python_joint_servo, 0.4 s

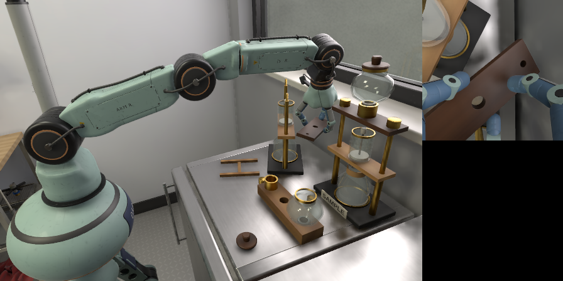R joints 9 65 25 17 77 20, 742 -51 179, 20 24 -95, 85 -52 4, 54, tips 0 -37 146, 24 14 146, -33 21 147. Torso joints 314. Base. Camera 197 -715 589, 23 85 -48, 94 -32 -11
arm.servo_j([0.159, 1.134, 0.431, 0.291, 1.342, 0.342])
arm.gripper.move(0.054)
arm.move_thumb(0.000, -0.037, 0.146)
arm.move_index(0.024, 0.014, 0.146)
arm.move_middle(-0.033, 0.021, 0.147)
torso.move(0.314)
base.move(0.000, 0.000, 0.000)

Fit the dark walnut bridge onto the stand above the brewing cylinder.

arm.servo_j([0.152, 1.013, 0.519, 0.284, 1.358, 0.417])
arm.gripper.move(0.052)
arm.move_thumb(0.000, -0.035, 0.146)
arm.move_index(0.026, 0.015, 0.146)
arm.move_middle(-0.031, 0.018, 0.146)
